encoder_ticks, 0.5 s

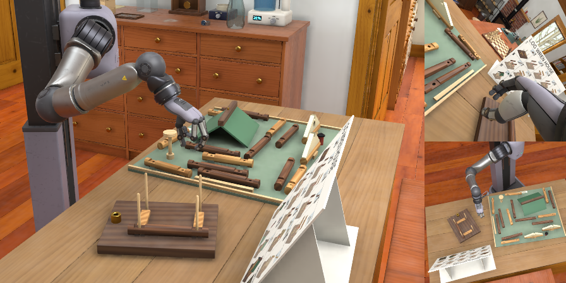R joints 144 121 64 104 -119 -80 11, 345 -548 146, 1 0 -100, 88 -48 1, 27, tips 12 20 105, 20 59 106, 6 59 105, -8 34 55. Torso joints 732. Base. Camera 311 -1739 643, 7 92 -38, 100 -6 2
3682,3429,2781,3233,699,1133,2173,27,12,20,105,20,59,106,6,59,105,-8,34,55,732,0,0,2048

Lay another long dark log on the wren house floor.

3716,3383,2673,3330,959,1154,1886,27,12,20,105,20,59,106,6,59,105,-8,34,55,732,0,0,2048
